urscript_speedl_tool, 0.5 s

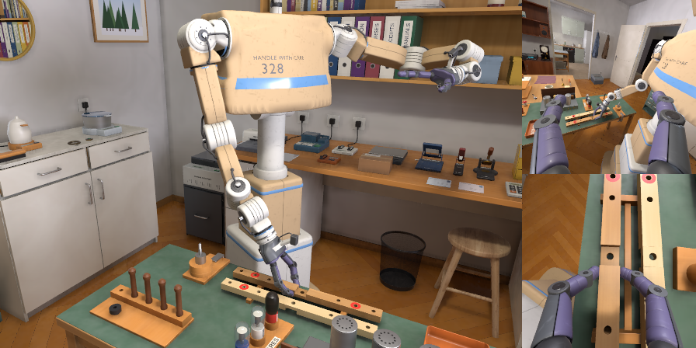R 95 638 900, 48 85 -24, -45 1 -89, 26, tips 0 -21 146, 0 22 147. L 484 110 1190, -84 7 -54, -54 -22 81, 126, tips 0 75 146, 0 -74 147. Base. Camera 666, 0 33 95, 100 -1 0

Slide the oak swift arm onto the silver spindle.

speedl(in_tool([0.031, 0.000, -0.051, 0.00, 0.00, 0.00]), a=5) # right
rq_move(238) # right
set_thumb([0.000, 0.035, -0.022]) # right
set_index([0.000, -0.051, -0.034]) # right
speedl(in_tool([0.000, 0.000, 0.000, 0.00, 0.00, 0.00]), a=5) # left
rq_move(0) # left
set_thumb([0.000, 0.000, 0.000]) # left
set_index([0.000, 0.000, 0.000]) # left
set_base([0.000, 0.000, 0.000])
